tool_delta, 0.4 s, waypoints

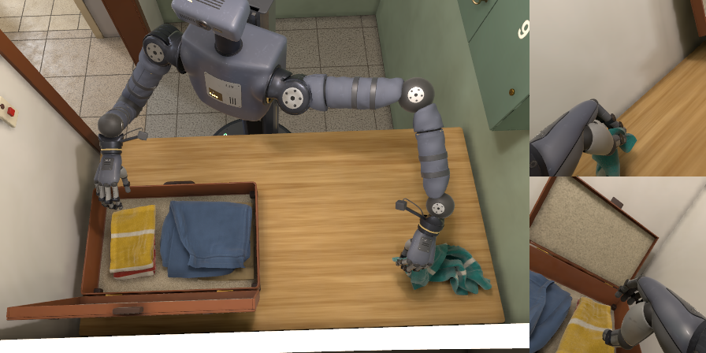R -462 1199 387, 8 86 -50, -10 -49 -86, 60, tips 15 9 124, 21 84 125, 4 84 125, -13 84 122, -27 86 109. L 391 1267 198, -18 97 -17, 23 21 95, 0, tips 16 -40 125, 22 -54 127, 7 -51 125, -12 -47 122, -27 -49 109. Base. Camera 1402, -2 94 35, 100 2 0

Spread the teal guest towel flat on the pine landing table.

R500500500500500500499t500500500i500500500m500500500r500500500l500500500 L541509468521504483500t506455471i495529484m498512493r500500500l500499500 B500500500
